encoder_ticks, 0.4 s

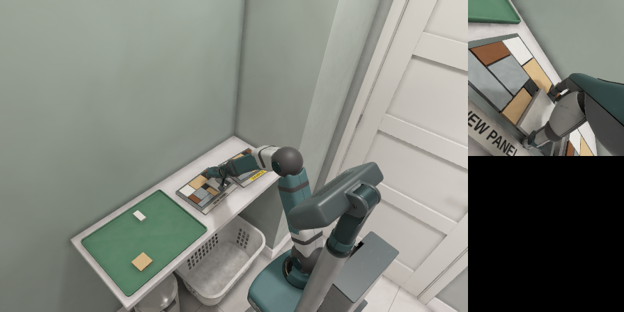R joints 5 26 113 1 -20, 628 -46 36, 8 -22 -97, 98 20 3, 58, tips 15 -2 125, 15 96 126, 7 44 65. Torso joints 594. Base. Camera -173 604 1109, 55 -52 -65, -64 -76 7
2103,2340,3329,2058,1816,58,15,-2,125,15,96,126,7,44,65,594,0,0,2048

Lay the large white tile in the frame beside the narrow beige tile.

2103,2323,3323,2080,1816,61,15,-4,125,15,98,126,7,44,66,594,0,0,2048
